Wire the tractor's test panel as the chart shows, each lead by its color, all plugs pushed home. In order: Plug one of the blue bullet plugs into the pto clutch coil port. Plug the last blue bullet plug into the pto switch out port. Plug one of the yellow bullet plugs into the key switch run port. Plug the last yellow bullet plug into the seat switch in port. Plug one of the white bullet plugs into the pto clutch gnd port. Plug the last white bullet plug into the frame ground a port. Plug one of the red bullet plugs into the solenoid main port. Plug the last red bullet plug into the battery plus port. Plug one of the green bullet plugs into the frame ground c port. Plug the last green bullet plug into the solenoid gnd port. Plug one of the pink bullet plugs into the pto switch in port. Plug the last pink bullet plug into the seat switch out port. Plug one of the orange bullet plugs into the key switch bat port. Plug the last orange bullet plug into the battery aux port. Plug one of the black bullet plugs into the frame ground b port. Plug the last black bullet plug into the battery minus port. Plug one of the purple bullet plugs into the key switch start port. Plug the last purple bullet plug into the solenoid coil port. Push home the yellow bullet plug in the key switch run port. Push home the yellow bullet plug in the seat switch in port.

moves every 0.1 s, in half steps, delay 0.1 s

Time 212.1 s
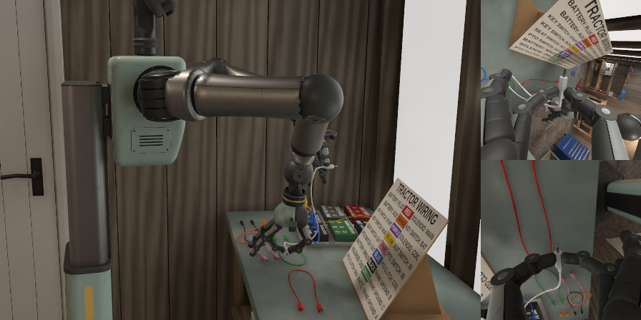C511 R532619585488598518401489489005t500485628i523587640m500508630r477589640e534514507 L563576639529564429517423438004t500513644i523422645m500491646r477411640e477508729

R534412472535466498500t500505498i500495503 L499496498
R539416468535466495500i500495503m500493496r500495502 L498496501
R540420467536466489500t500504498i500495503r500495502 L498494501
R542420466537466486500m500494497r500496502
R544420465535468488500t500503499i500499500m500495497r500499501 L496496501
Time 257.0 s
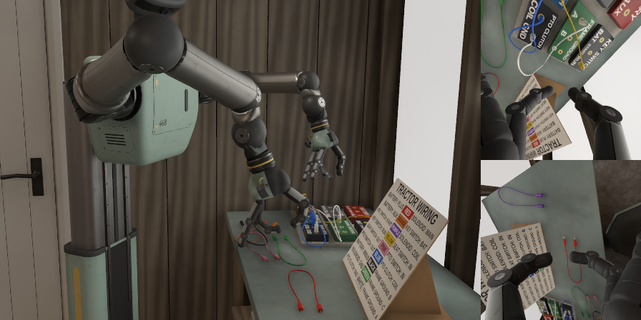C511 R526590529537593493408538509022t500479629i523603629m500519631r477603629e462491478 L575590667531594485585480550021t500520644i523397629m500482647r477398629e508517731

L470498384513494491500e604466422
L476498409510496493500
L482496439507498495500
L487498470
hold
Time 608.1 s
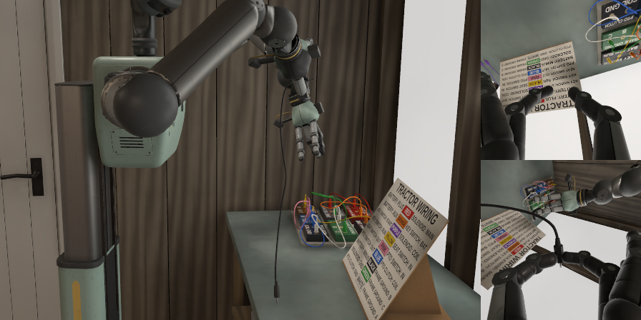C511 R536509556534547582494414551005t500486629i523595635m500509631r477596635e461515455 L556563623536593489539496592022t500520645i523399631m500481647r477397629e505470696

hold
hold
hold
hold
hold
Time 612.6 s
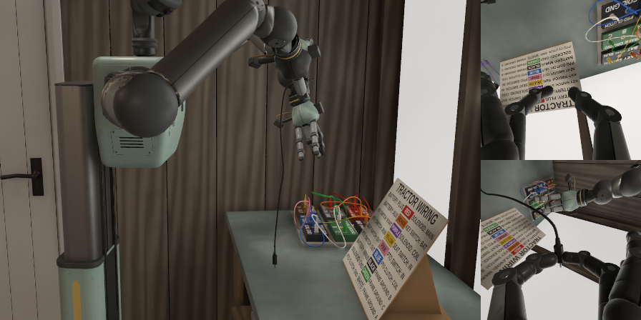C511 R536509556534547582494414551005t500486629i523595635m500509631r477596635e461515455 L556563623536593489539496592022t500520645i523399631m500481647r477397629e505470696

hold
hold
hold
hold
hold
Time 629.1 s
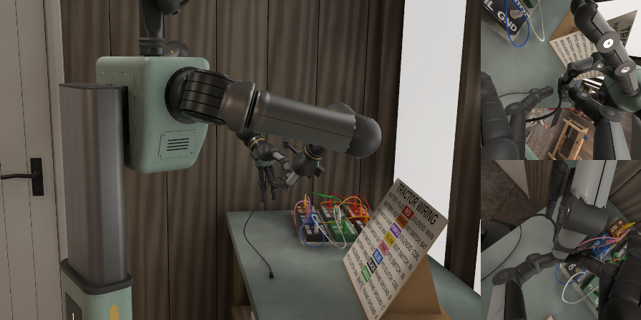C511 R540595657462576552554473580005t500486629i523595635m500509631r477595635e565540545 L534593658552561439541420455022t500520645i523399631m500481647r477397629e442494713

hold
R497498500
Lt500498500i500498498m500502500
L499500498t500494500m500505500
Lm500505500
Lt500494500m500505500
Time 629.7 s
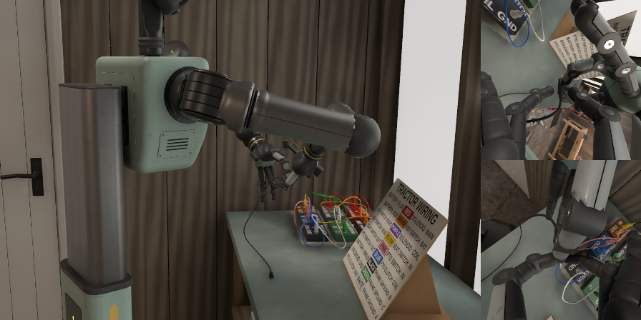C511 R539595657462577552554473580005t500486629i523595635m500509631r477595635e565540545 L534593658552560439541420455016t500518645i523400632m500484647r477397629e442494713

Lt500494500m500505500
Lt500499500m500505500
Lm500505500
Lt500493497i500498498m500509496r500501501
Lt500481491i500501500m500524487r500505505
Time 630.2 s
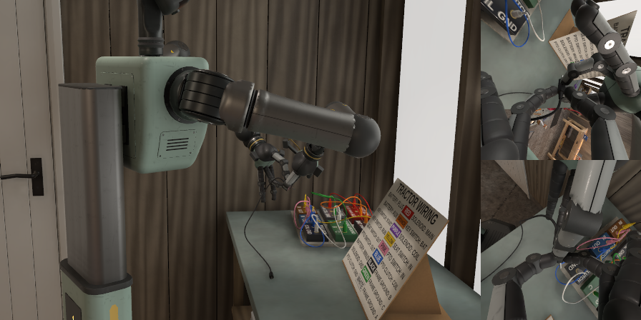C511 R539595657462577552554473580005t500486629i523595635m500509632r477595635e565540545 L534593658552560439541420455009t500515646i523400632m500489647r477397629e442494713

Lt500472485i500503503m500536476r500506505
Lt500471483i500505504m500538473r500506505
Li500505504r500506505
Li500505504m500539473r500506505
Ri500501499r500501499 Lt500473484i500504503r500507505
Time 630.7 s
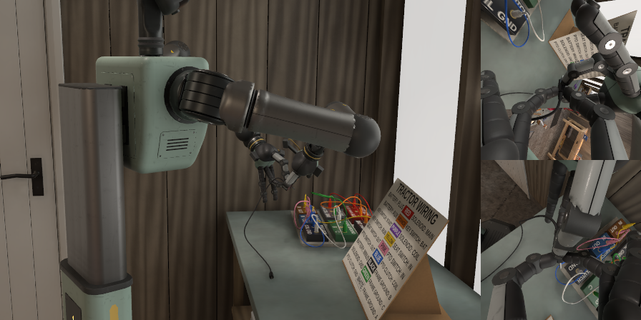C511 R539595657462577552554473580006t500486629i523595635m500509632r477595635e565540545 L534593658552560439541420455004t500512644i523407637m500490646r477405635e442494713

Li500503502
Rt500501499m500499499
Rt500499500i500500501m500499500r500500501 Li500502501r500504502
Rm500501500
Rt500499500 Li500503502r500504503
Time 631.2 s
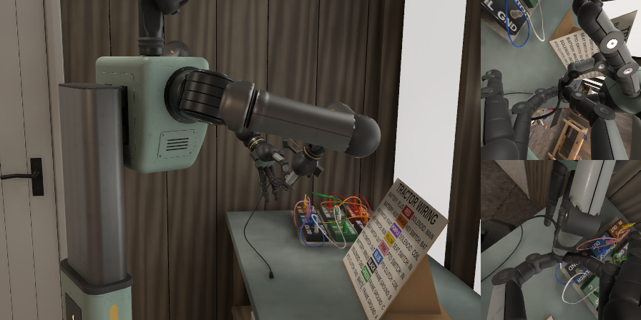C511 R539595657462577552554473580007t500485629i523596635m500510632r477596635e565540545 L534594658552560439541420455004t500511644i523412640m500490646r477414641e442494713

Rt500499500m500502500 Li500504502r500505503
Rt500498500m500502500r500501499 Lr500503502
Rt500495500i500502498m500506500r500503497 Lt500473485i500502501r500499499
Rt500493500i500504496m500509499r500504497 Li500503501r500499499
Rt500495500i500506495m500507499r500507494
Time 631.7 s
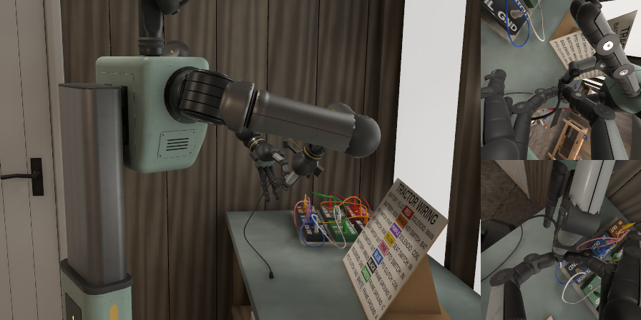C511 R539595657462577552554473580016t500481629i523596635m500515632r477594637e565540545 L534593658552560439541420455004t500511644i523416642m500490646r477416643e442494713

Rt500498500i500506495r500508494 Li500503502r500502501
Rr500507494 Li500504502r500503501
Rr500504496
R509494489i500501499r500503498 Li500501500m500539472r500503501
R529488472 Li500501500r500503501
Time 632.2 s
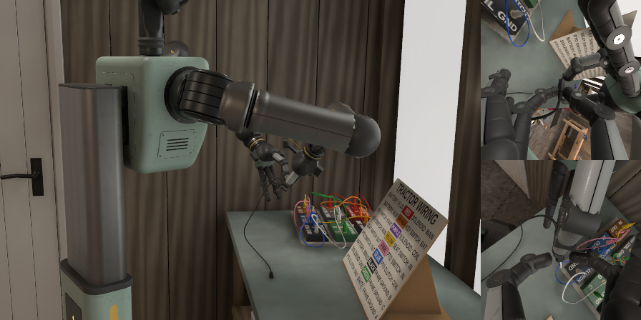C511 R541594655462577552554473580022t500479629i523602630m500519631r477602629e565540544 L534593658552560439541420455004t500511644i523421645m500490646r477420644e442494713

R544484448500496497500
R543486421500488490500
R528492407502478482500r500501499
R510500405504466475500
R495506413505460472500
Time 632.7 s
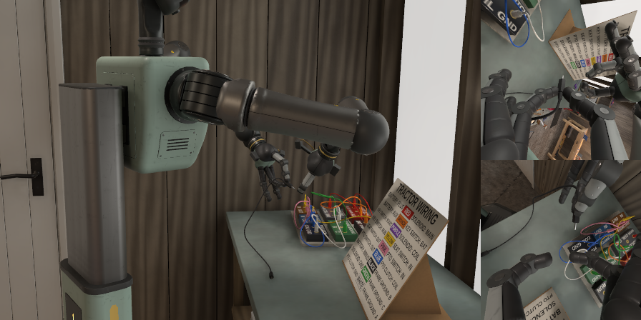C511 R549592636464580548537465586022t500479629i523602629m500519631r477601630e566535528 L534593658552560439541420455004t500511644i523422645m500490646r477422645e442494714

R488508420504456471500
R486508424501454470500
R486508427501452470500e495474465
R487508429502450472500
R486508431501450473500
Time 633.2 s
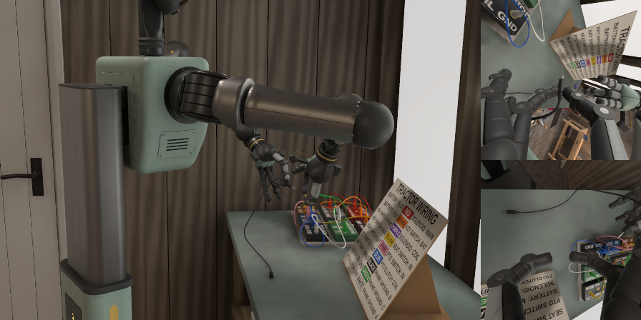C511 R546595615470588536487458590022t500479629i523602629m500519631r477601630e564529516 L534593658552560439541420455004t500511644i523422645m500490646r477422645e442494714

R486510431499448474500
R488508433500446476500
R486508434500446476500e495476479
R488508433498446477500e494468477
R488510433498444480500e496470481
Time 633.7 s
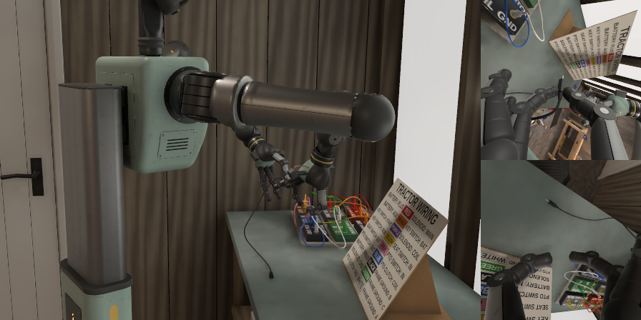C511 R543599594477595522432469566022t500479629i523602629m500519631r477601630e561523507 L534593658552560439541420455004t500511644i523422645m500490646r477422645e442494714

R485514433497444482500e492478479
R486520434496446483500e495480482
R487530436494446485500e495490489
R488546445494446487500e499508498
R490560458494448487500e505518511
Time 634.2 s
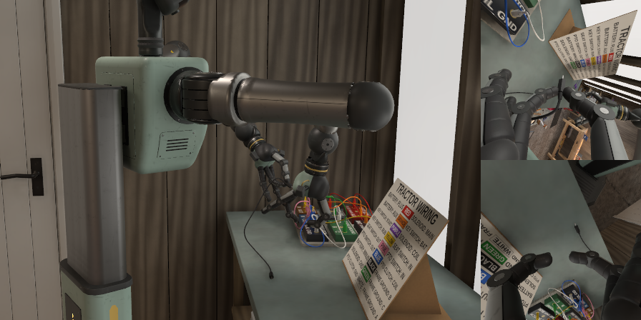C511 R541606579483598509406481529022t500479629i523602629m500519631r477601630e559520502 L534593658552560439541420455004t500511644i523422645m500490646r477422645e443494713

R492574471495450489500e510526525
R495584489494454492500
R496580498495464493500
R496564501497480495500
R497538500
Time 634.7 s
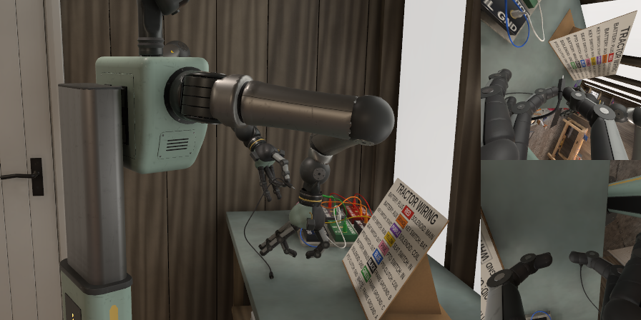C511 R540627576488599499401488494022t500479629i523602629m500519631r477601630e562528510 L534594658552560439541420455004t500511644i523422645m500490646r477422645e442494713

R496516498
hold
hold
hold
hold
hold
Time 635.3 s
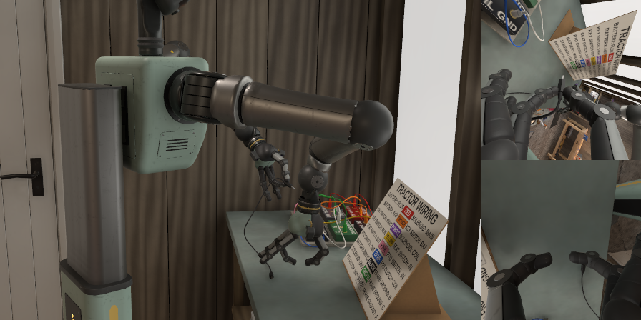C511 R540629575489599499401489494022t500479629i523602629m500519631r477601630e562529511 L534593658552560439541420455004t500511644i523422645m500490646r477422645e442494713

R498498501
hold
R498498501
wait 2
R508494526
R521488554
R533484582500502500500
R535480600500504500500e522488594
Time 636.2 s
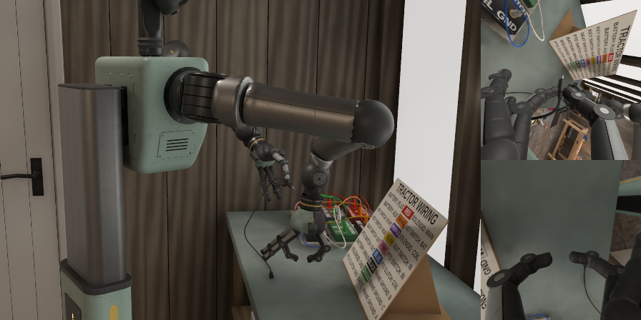C511 R544627586488599499401488494022t500479629i523602629m500519631r477601630e565529520 L534593658552561439541420455004t500511644i523422645m500490646r477422645e442494713

R511472597500506500500e519476597
R477468579e512468584
R434470531502504499500 Lt500474485i500501500m500540471
R403480480502506499500e501490512
R399504456502506499500e500492507
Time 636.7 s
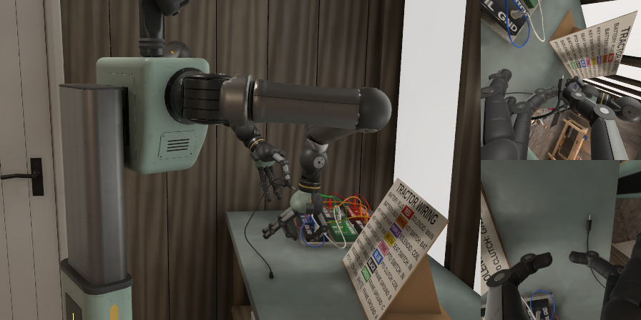C511 R538621601489599500401489499022t500479629i523602629m500519631r477601630e568524536 L534594659552560439541420456004t500511644i523422645m500490646r477422645e442494714

R410526458500504500500
R446542474
R482544491
R499528498
R499508498
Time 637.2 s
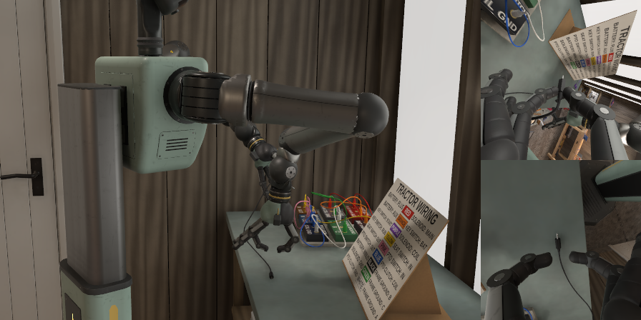C511 R523629594489599500401489501022t500479629i523602629m500519631r477601630e567529539 L534594658552560439541420455004t500511644i523423645m500490646r477422645e442494713

hold
hold
hold
hold
hold
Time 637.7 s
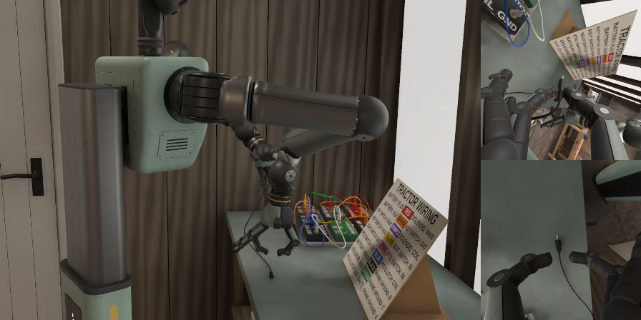C511 R523629594489599500401489501022t500479629i523602629m500519631r477601630e567529539 L534593658552560439541420455004t500511644i523423645m500490646r477422645e442494714

R498512504
R497528509
R498544514
R496554515
R496558512
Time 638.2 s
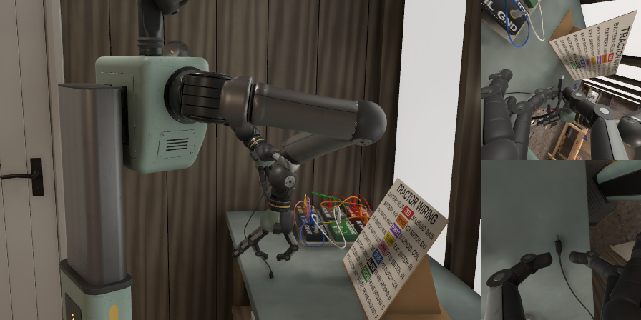C511 R523637597489599500401489501022t500479629i523602629m500519631r477601630e566535543 L534593658552560439541420455004t500511644i523423645m500490646r477422645e442494713

R499556508502502499500
R500544503e495520511
R499528498e497510507
R499514498e498508501
hold
